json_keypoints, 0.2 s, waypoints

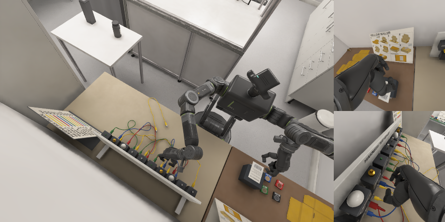R 696 -249 158, 35 9 -93, 0 -100 -10, 14, tips 16 27 106, 17 67 108, 7 44 67, -10 42 59, -22 40 54. L 472 178 321, 16 -23 -96, -82 -58 0, 12, tips 17 -28 107, 17 -66 108, 6 -43 74, -10 -40 66, -21 -39 59. Base. Camera 848 -255 1105, -42 -16 -89, -51 85 9
{"right": {"points": [654.4, -259.6, 269.5, 696.5, -232.3, 159.1, 696.4, -265.8, 155.9], "thumb": [15.8, 26.6, 106.1], "index": [17.3, 66.8, 107.9], "middle": [6.6, 43.8, 67.2], "ring": [-9.9, 41.8, 59.2], "little": [-21.5, 39.8, 54.1]}, "left": {"points": [452.4, 205.1, 436.1, 458.6, 168.8, 320.8, 484.6, 187.2, 320.8], "thumb": [17.1, -28.0, 106.6], "index": [17.3, -66.3, 107.6], "middle": [6.5, -43.2, 73.7], "ring": [-9.9, -40.3, 65.7], "little": [-21.1, -39.4, 59.3]}, "base": [0.0, 0.0, 0.000]}

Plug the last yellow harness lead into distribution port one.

{"right": {"points": [600.2, -273.3, 278.2, 641.9, -242.7, 168.7, 644.5, -275.2, 165.5], "thumb": [16.6, 28.1, 106.5], "index": [17.3, 66.4, 108.0], "middle": [6.6, 43.9, 73.0], "ring": [-9.9, 41.4, 63.4], "little": [-21.4, 39.9, 55.8]}, "left": {"points": [451.7, 204.7, 436.3, 457.7, 168.4, 320.9, 484.2, 187.1, 321.0], "thumb": [17.1, -27.9, 106.6], "index": [17.0, -66.2, 108.0], "middle": [6.5, -44.1, 73.2], "ring": [-10.0, -39.6, 65.1], "little": [-21.5, -39.3, 58.5]}, "base": [-0.2, 0.0, 0.000]}
